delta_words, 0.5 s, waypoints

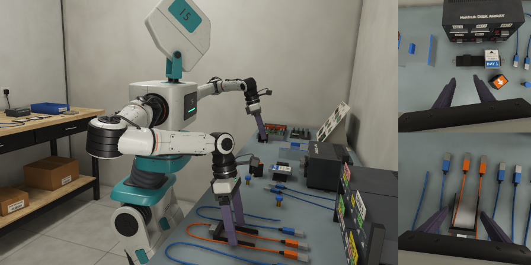R 124 457 777, 23 97 -8, -32 0 -95, 98. L 328 322 1433, 35 93 -7, -20 0 -98, 54. Base. Camera 478, 1 22 98, 100 -4 0

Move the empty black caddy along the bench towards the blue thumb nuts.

R up 10 tipaway 0 close 29 L right 0 B500500500
